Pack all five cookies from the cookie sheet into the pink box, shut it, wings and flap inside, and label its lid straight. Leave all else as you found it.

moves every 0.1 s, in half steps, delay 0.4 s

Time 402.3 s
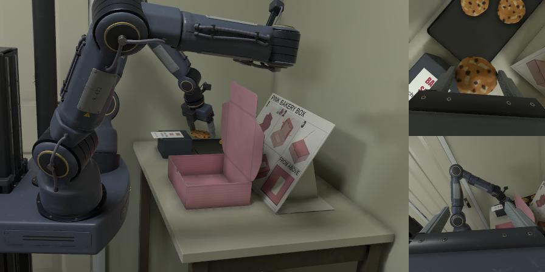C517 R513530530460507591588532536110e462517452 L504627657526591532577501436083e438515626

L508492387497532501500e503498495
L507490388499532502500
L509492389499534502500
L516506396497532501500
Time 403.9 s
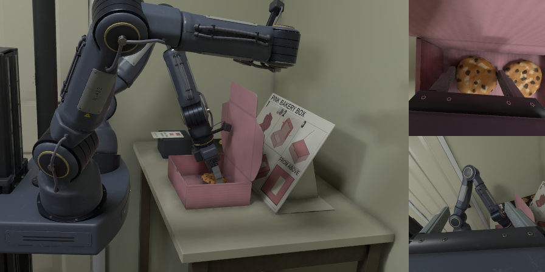C517 R513530530460507591588533536110e462517452 L517647599536593510526500403083e466527623

L498498499500500500514
hold
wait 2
L496492500
L484458496
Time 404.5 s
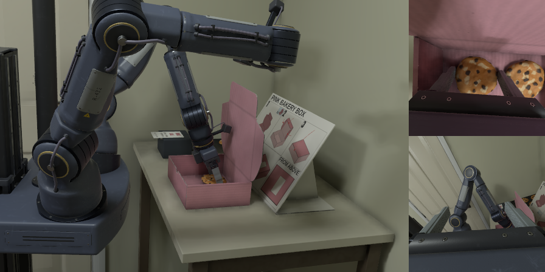C517 R513530530460507591588532536110e462517452 L517648599536593510526500403083e467527623

L471420494
L462396498
L459402513500498500500
L461430548499490502500
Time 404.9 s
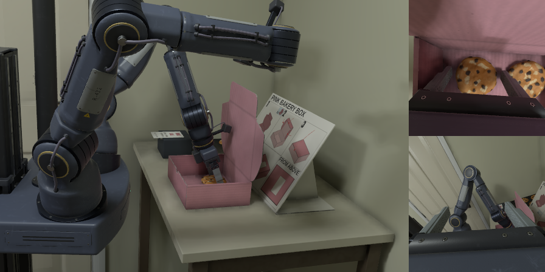C517 R513530530460507591588532536110e462517452 L517647599536593510526500403097e466527623

L465464583499482502500
L469490606499478502500
L472500614500478500500
L476506614500478500500
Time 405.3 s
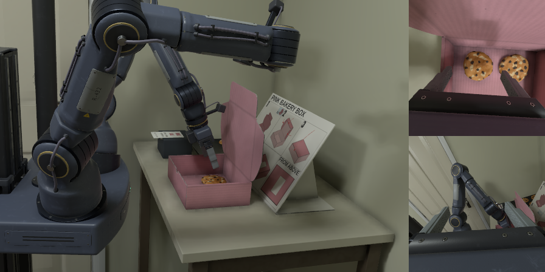C517 R512529530460507591588532536110e462517452 L510629600537592511527500404097e446514620

L482508612500478500500
L497508614499478502500
L511506612499476502500
L534504608500474500500
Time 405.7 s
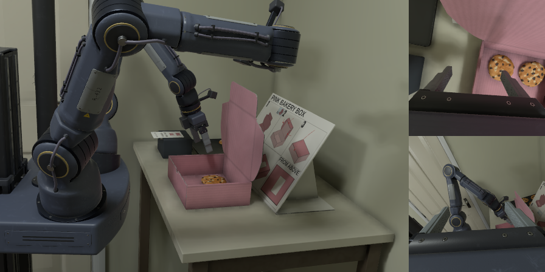C517 R513530530460507591588532536110e462517452 L504625619534593515540500408097e433511620

L553504598502474501500
L571502585502476501500e555540542
L583502573500478500500
L592500562500478500500
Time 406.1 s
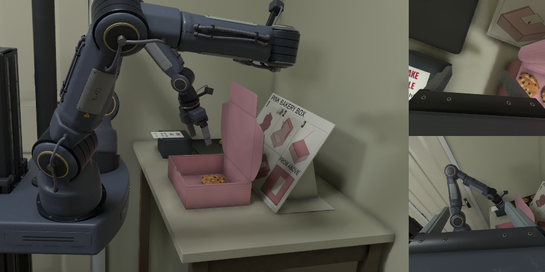C517 R513530530460507591588532536110e462517452 L503627642531593519554499416097e433513624

L595498555500480500500
L598498554500480500500
L598500554500480500500
L598500554503480499500
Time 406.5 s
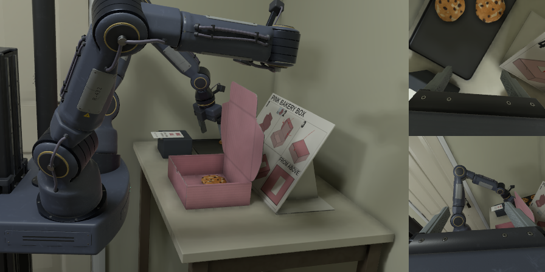C517 R513530530460508591588532536110e462517452 L516628661526593524568500426097e444521632

L589498549503480499500
L557498530
L519498510
L500496500501500498500
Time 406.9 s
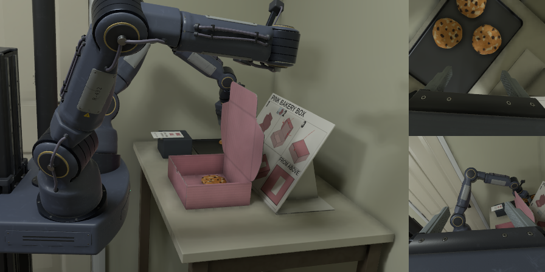C517 R513530530460508591588532536110e462517452 L536628673522594526578500437097e459533637

hold
L500500500
L503514506
L507532513
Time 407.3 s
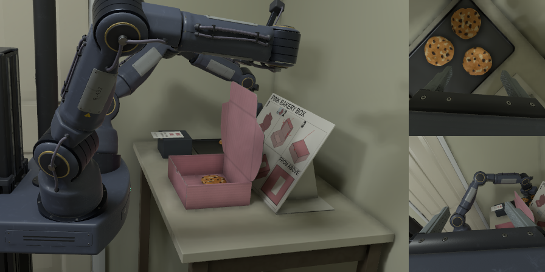C517 R513530530460508591588533536110e462517452 L549629680519594529583500445097e469543638

L511552517
L516562522500498500500
L512562520e523558517
L510554516
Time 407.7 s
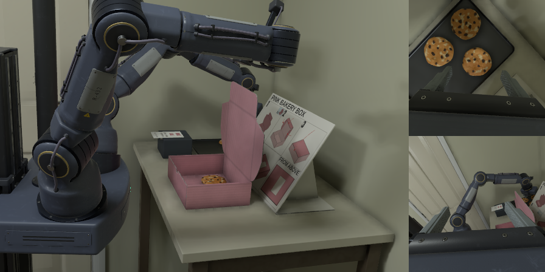C517 R513530530460507591588532536110e462517452 L549629681519594529583500445097e470543638

L504538509
L501528503
L498514499
hold
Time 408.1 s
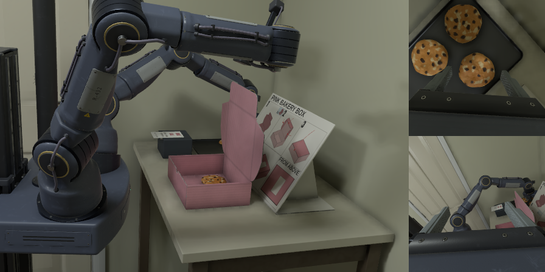C517 R513530530460508591588533536110e462517452 L552642685519594529584500445097e475554641

hold
L497500496500500500497
hold
hold
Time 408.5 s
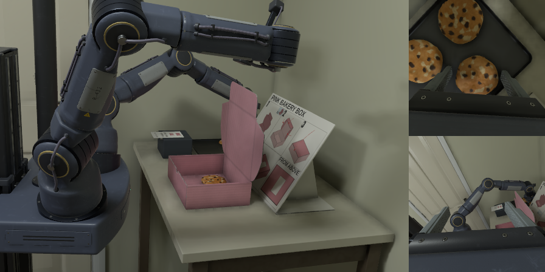C517 R513530530460508591588532536110e462517452 L553648686519594529584500445097e476558642

L498500499500500500497
hold
L498500499500500500497
hold
L498500499500500500497
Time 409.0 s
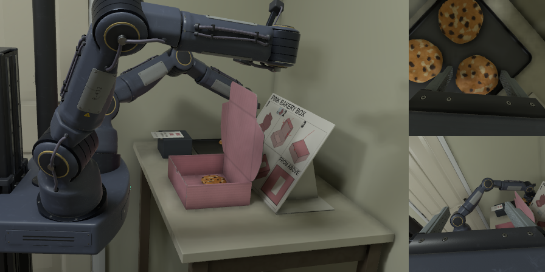C517 R513530530460508591588532536110e462517452 L553648686519594529584500445094e476558642

hold
L498500499500500500497
hold
hold
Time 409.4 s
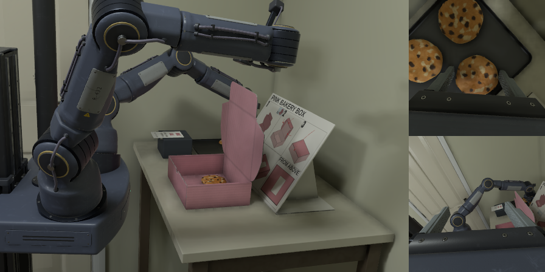C517 R513530530460508591588532536110e462517452 L553648686519594529584500445088e476558642

L488484496
L470452489
L454424485
L444414477
L435428468499504502500
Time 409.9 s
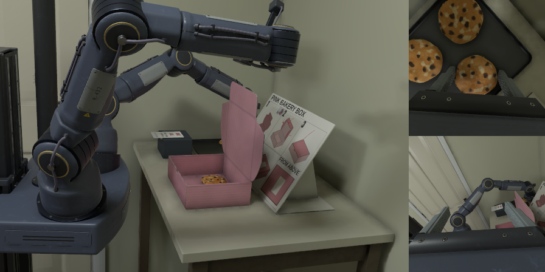C517 R513530530460508591588532536110e462517452 L553648686519594529584500445085e476558642

L424442455499510502500
L414460444497514501500
L412478436497516501500
L410490430499518502500
